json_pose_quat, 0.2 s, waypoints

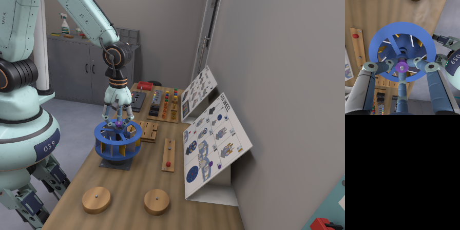R 384 -13 174, 2 0 -100, -97 25 -2, 22, tips 0 -20 146, 16 9 146, -16 9 146. Base. Camera 607 -606 569, -4 88 -47, 98 12 14
{"arm": {"position": [0.384, -0.013, 0.174], "rotation": [0.005, -0.611, 0.792, -0.007], "gripper": 0.022, "thumb": [0.000, -0.020, 0.146], "index": [0.016, 0.009, 0.146], "middle": [-0.016, 0.009, 0.146]}, "base": [0.000, 0.000, 0.000]}

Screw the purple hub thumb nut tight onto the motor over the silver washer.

{"arm": {"position": [0.386, -0.013, 0.175], "rotation": [0.006, -0.346, 0.938, -0.005], "gripper": 0.008, "thumb": [0.000, -0.004, 0.138], "index": [0.001, -0.003, 0.137], "middle": [-0.001, -0.003, 0.137]}}
